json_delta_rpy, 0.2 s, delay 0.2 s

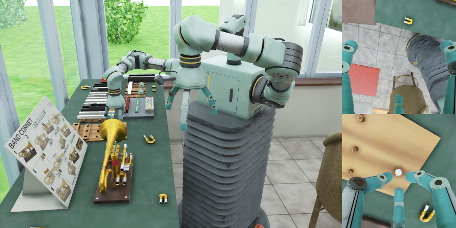R 346 -455 62, 0 0 -100, -73 69 0, 27, tips 0 -21 146, 19 11 146, -18 11 147. L 516 152 361, 0 0 -100, 0 -100 0, 142, tips 0 82 147, 71 -41 147, -71 -41 147. Base. Camera 1136 657 735, -66 -62 -43, -68 73 0

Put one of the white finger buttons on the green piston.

{"right": {"position": {"x": 1.1, "y": 0.2, "z": -12.6}}}
